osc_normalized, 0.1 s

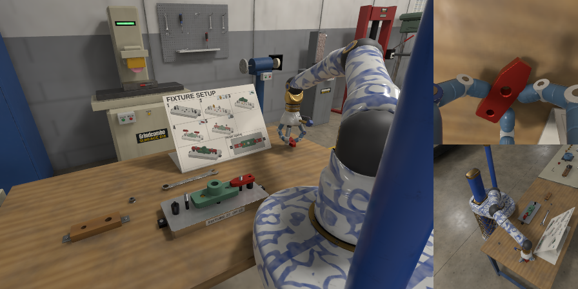R 565 -308 21, 1 1 -100, 37 93 1, 30, tips 0 -27 134, 17 13 132, -16 12 132. Base. Camera -141 382 449, 82 -39 -41, -44 -90 -4

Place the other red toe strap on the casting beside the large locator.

[-0.002, 0.064, 0.128, -0.024, -0.035, 0.059, 0.79, 0.000, 0.000, 0.000, 0.005, -0.006, -0.002, 0.000, 0.000, 0.000, 0.000, 0.000, 0.000]
